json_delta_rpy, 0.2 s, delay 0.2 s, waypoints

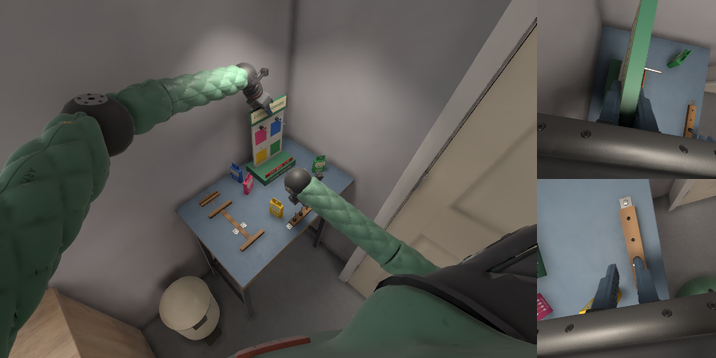R 607 -376 892, 20 -28 -94, -93 -37 -9, 22. L 937 -365 1105, 17 -46 -87, -94 -34 0, 15. Base. Head -23 49. Camera 133 -35 1694, 60 -25 -76, -39 -92 0

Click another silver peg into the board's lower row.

{"right": {"position": {"x": -8.5, "y": 2.7, "z": -15.0}, "rotation": {"roll": -0.5, "pitch": 5.2, "yaw": 0.5}}, "left": {"position": {"x": 0.0, "y": -0.6, "z": -7.7}, "rotation": {"roll": 0.3, "pitch": 0.5, "yaw": 0.0}, "grip": 0.00}, "base": {"forward": 0.1, "left": 0.0, "turn_left": 0.0}}
